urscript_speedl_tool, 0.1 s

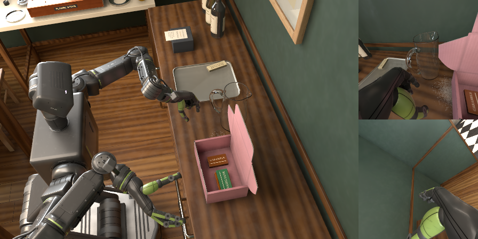R -50 848 382, 99 9 11, 8 33 -94, 96, tips 15 -12 123, 21 106 124, 4 106 125, -13 107 122, -28 104 102. L -10 1103 863, 31 90 -29, -70 1 -71, 30, tips 15 -16 124, 15 -78 126, 6 -43 75, -10 -40 66, -21 -40 59. Base. Camera 1243, -5 80 60, 100 6 0

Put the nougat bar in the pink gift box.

speedl(in_tool([0.001, -0.003, -0.003, 0.00, 0.00, 0.00]), a=5) # right
rq_move(0) # right
set_thumb([0.000, 0.000, 0.000]) # right
set_index([0.000, 0.000, 0.000]) # right
set_middle([0.000, 0.000, 0.000]) # right
set_ring([0.000, 0.000, 0.000]) # right
set_little([0.000, 0.000, 0.000]) # right
speedl(in_tool([-0.133, -0.187, -0.044, 0.24, -0.02, -0.59]), a=5) # left
rq_move(175) # left
set_thumb([0.000, 0.000, 0.000]) # left
set_index([0.000, 0.000, 0.000]) # left
set_middle([0.000, 0.000, 0.000]) # left
set_ring([0.000, 0.000, 0.000]) # left
set_little([0.000, 0.000, 0.000]) # left
set_base([0.000, 0.000, 0.00])
